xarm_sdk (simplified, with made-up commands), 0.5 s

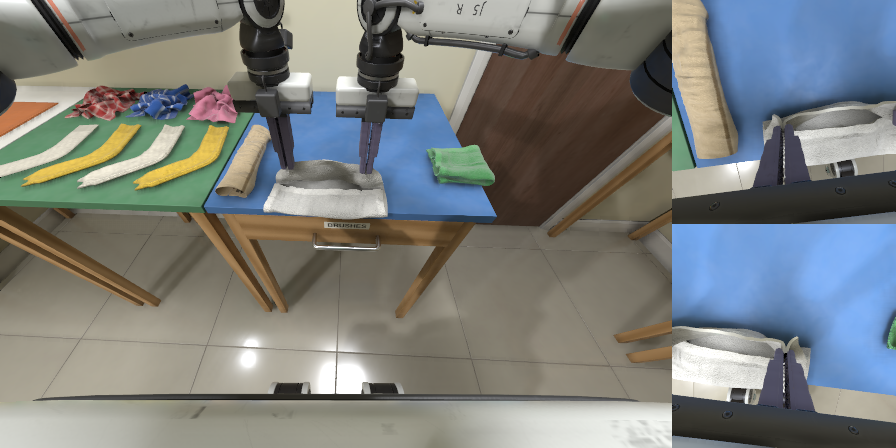R 552 -65 868, 2 0 -100, -5 -100 0, 3. L 560 106 873, 2 0 -100, -4 -100 0, 4. Base. Head 0 52. Camera 146 0 1179, 62 0 -78, 0 -100 0
right.set_servo_cartesian([551.9, -64.6, 868.2, -179.9, -1.1, -3.0])
right.set_gripper_position(23)
left.set_servo_cartesian([560.2, 106.3, 872.8, -179.9, -1.1, -2.5])
left.set_gripper_position(25)
base.move(0.0, 0.0, 0.0)
head.move(0.1, 51.6)

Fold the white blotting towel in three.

right.set_servo_cartesian([530.1, -65.0, 868.4, -179.8, -12.6, -3.0])
right.set_gripper_position(0)
left.set_servo_cartesian([538.5, 108.7, 872.3, -180.1, -12.7, -2.4])
left.set_gripper_position(35)
head.move(0.2, 51.6)
